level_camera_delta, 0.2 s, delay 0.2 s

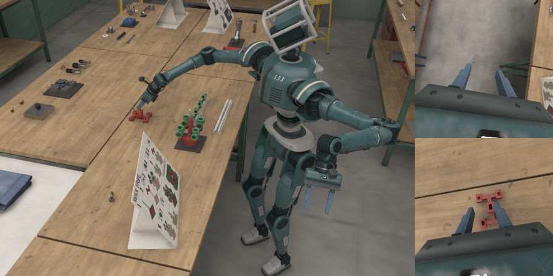R -358 1186 1891, -59 80 10, 19 1 98, 44. L 364 948 900, -15 86 -48, -96 -1 28, 54. Base. Camera 1283, 1 60 80, 100 -1 0

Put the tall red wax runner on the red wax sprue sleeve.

R499515522499504498500 B500500500
